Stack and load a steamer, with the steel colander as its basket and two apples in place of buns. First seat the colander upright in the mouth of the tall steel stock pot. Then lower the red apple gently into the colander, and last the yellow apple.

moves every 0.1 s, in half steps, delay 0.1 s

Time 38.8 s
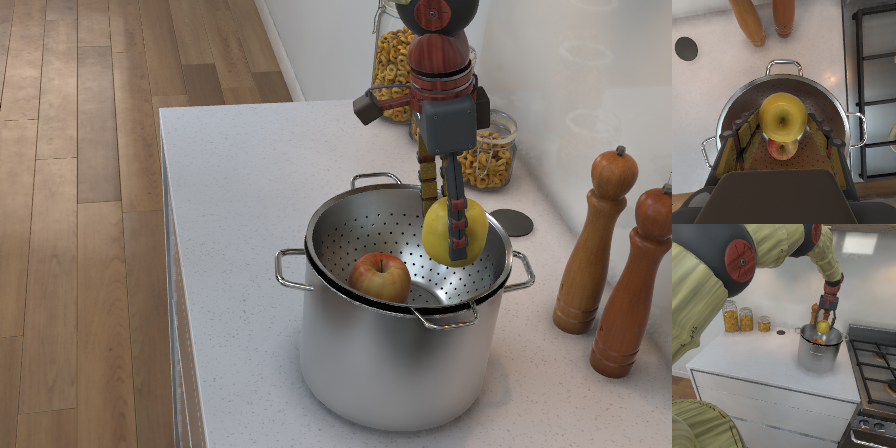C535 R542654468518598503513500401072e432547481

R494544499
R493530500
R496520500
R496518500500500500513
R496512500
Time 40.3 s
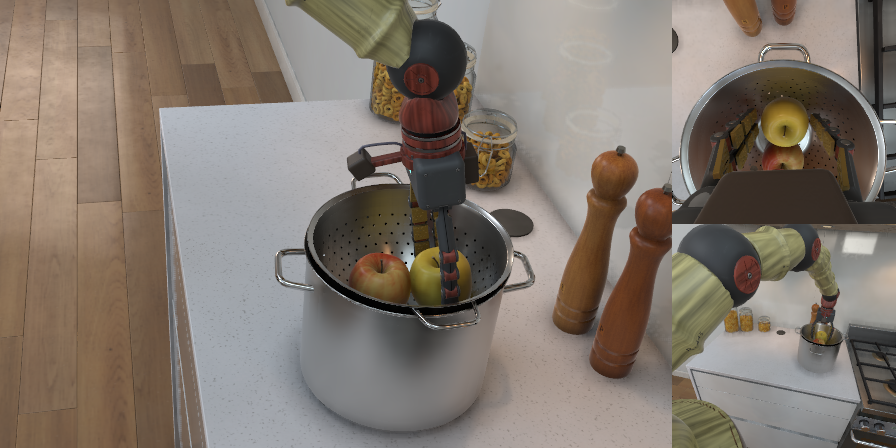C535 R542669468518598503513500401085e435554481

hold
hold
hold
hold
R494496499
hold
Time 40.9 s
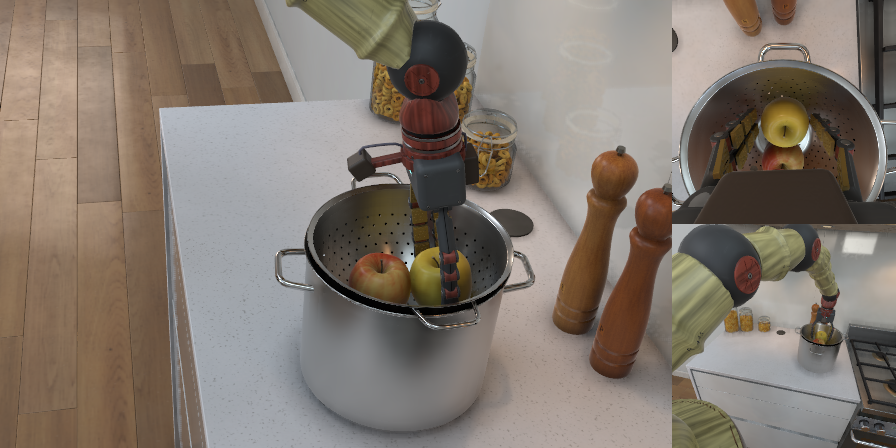C535 R542669468518598503513500401085e435554481

hold
R496494500
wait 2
R496474500
R496450500498500499540
R497418501499500497540
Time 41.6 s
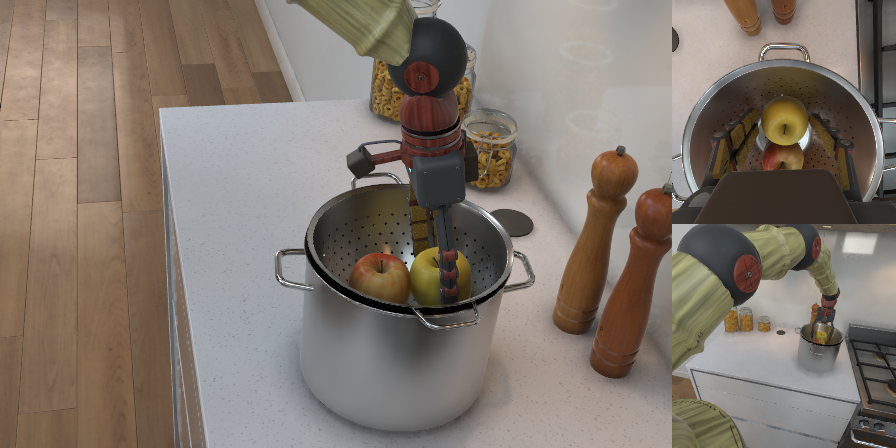C535 R542667468518598503513500401085e435553481

R493400500500500500540
R483390502502500501540
R470392503500500500540
R449402507500500500534
R429414510
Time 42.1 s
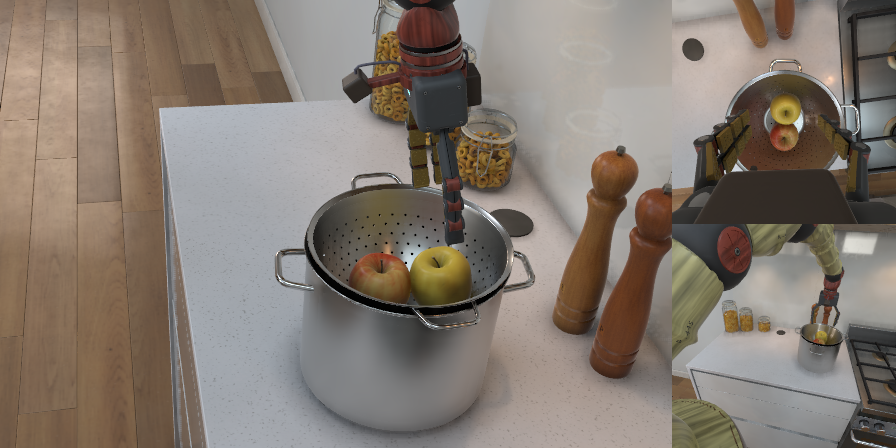C535 R538643468519598502513500401110e428538482

R419430513
R419444513
R437460509
R458474505
R480488502
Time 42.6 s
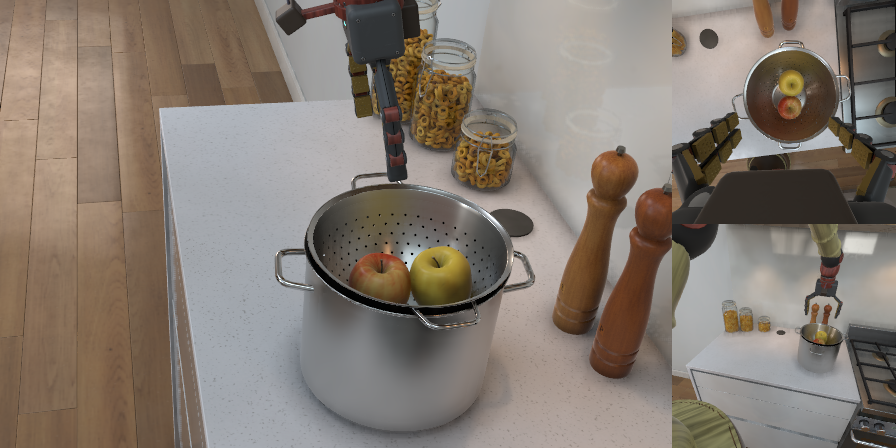C535 R521628471520598502513500401132e413517484

hold
R496498500
hold
hold
hold
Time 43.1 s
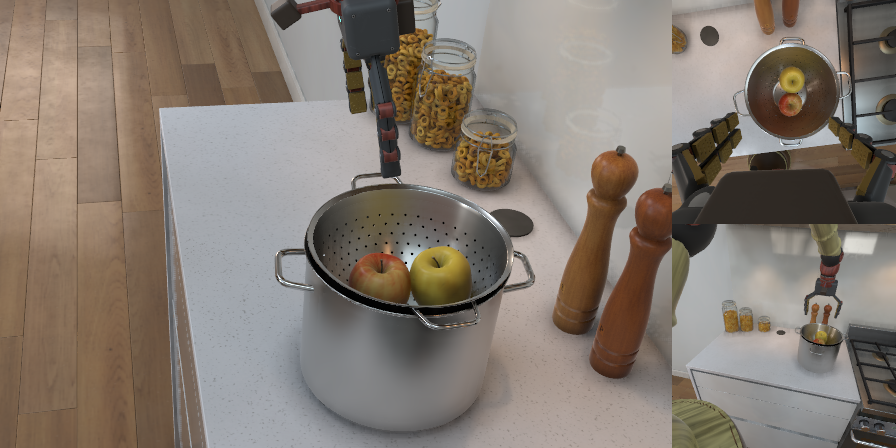C535 R520628471519598502513500401132e411515485

hold
hold
hold
hold
hold
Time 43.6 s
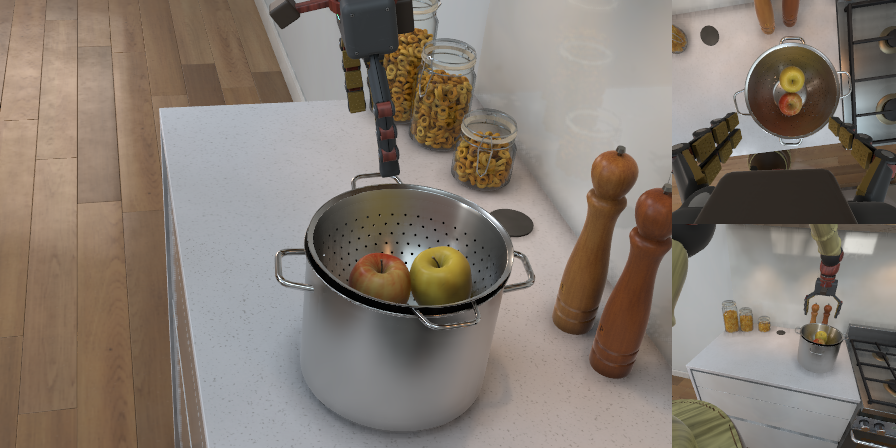C535 R520628471519598502513500401132e411515485

hold
hold
hold
hold
hold
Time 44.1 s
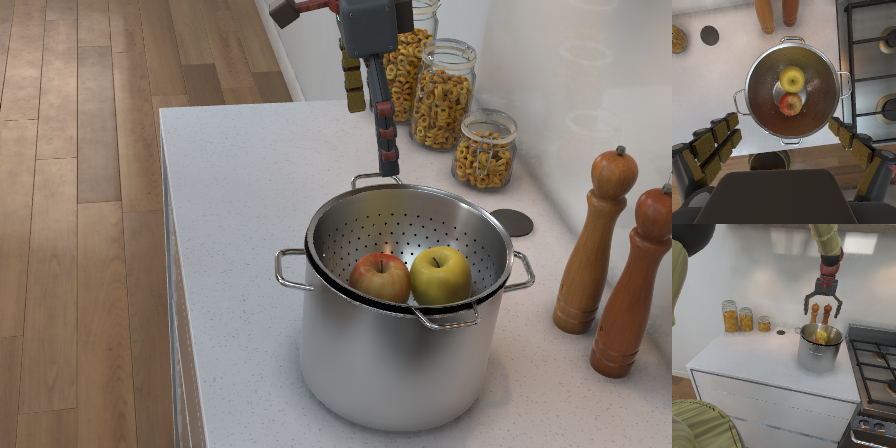C535 R519628471519598502513500401132e411515485

hold
hold
hold
hold
hold
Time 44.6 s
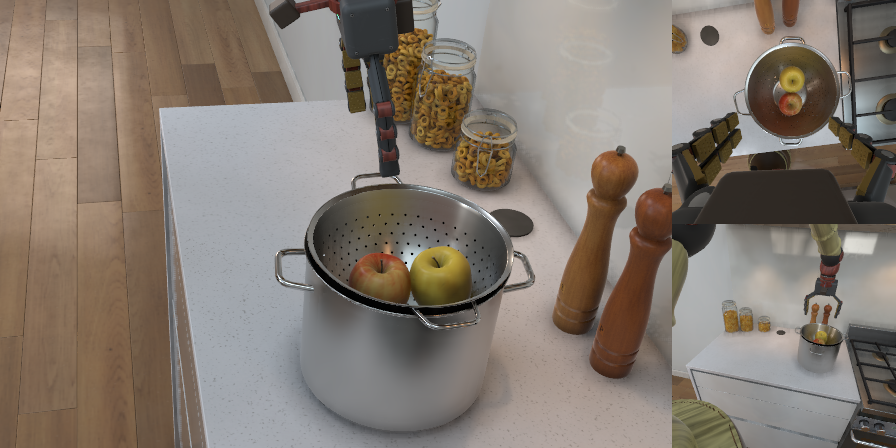C535 R520628471519598502513500401132e411515485

done
